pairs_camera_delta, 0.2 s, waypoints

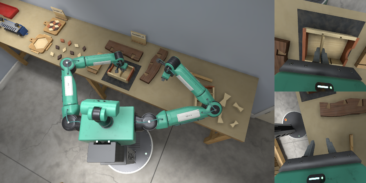R 198 -106 1224, -10 30 95, 43 -85 31, 41. L -128 -185 1487, 7 38 92, -90 -39 22, 5. Base. Camera 2204, -7 -38 -92

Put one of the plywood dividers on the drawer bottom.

R: position x=+0 y=+0 z=+0 | L: position x=+0 y=+3 z=+6 grip=-5 | base forward=+0 left=+0 turn_left=+0.0
